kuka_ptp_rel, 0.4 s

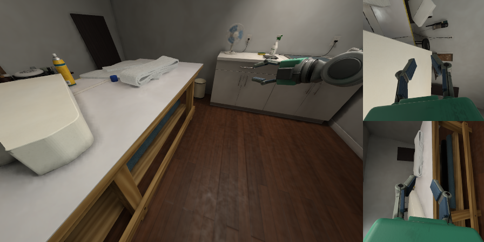R joints 155 46 17 115 -42 13 -105, 609 -293 237, 84 48 -26, -22 -13 -97, 36. L joints 151 12 -86 108 -55 26 -16, 202 893 285, 26 87 -41, 12 39 91, 36. Torso joints 218. Base. Camera 127 1 375, 79 -1 -61, -1 -100 0

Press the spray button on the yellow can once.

R: PTP_REL {A1 -0.01, A2 0.11, A3 0.01, A4 -0.01, A5 -0.07, A6 -0.05, A7 -0.01}
L: PTP_REL {A1 0.01, A2 -0.09, A3 -0.02, A4 0.08, A5 0.00, A6 0.00, A7 -0.01}
SET_base({forward 92.9, left 1.3, turn_left -4.03})
